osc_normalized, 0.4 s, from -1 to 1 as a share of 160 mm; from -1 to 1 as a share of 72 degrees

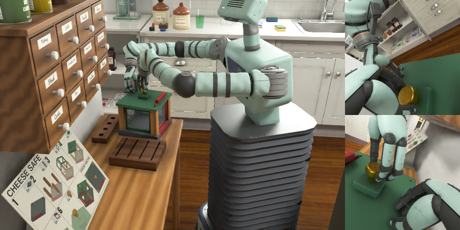R 511 -298 921, -24 24 -94, 68 73 1, 14, tips 12 26 105, 18 52 105, 3 52 105. L 478 -223 952, 0 1 -100, -24 97 1, 25, tips 12 -22 104, 17 -62 105, 3 -58 104. Base. Camera 711 1263 1583, -22 -86 -45, -97 24 0

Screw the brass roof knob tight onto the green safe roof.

[-0.001, -0.003, 0.000, 0.000, 0.000, 0.000, 0.63, 0.000, 0.000, 0.000, 0.000, 0.000, 0.000, 0.000, 0.000, 0.000, 0.005, -0.012, 0.003, -0.001, -0.004, -0.439, 0.74, -0.006, 0.032, 0.020, -0.001, -0.028, 0.012, -0.003, -0.010, 0.006, 0.000, 0.000, 0.000]
